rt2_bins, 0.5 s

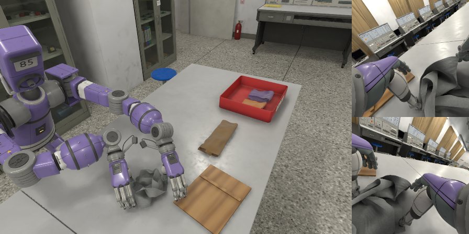R 672 -45 823, 27 1 -96, 63 -76 17, 89, tips 15 -5 124, 21 99 125, 4 99 125, -12 99 122. L 790 44 826, 12 -24 -97, -84 49 -22, 88, tips 15 5 125, 21 -99 125, 4 -98 125, -13 -99 122. Base. Camera 1104 -385 1543, -44 68 -59, 85 52 -4

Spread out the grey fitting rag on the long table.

0 121 124 128 127 129 134 20 128 128 128 128 128 128 128 128 128 128 128 128 126 132 128 129 127 128 20 128 128 129 128 128 128 128 128 128 128 128 128 128 128 128
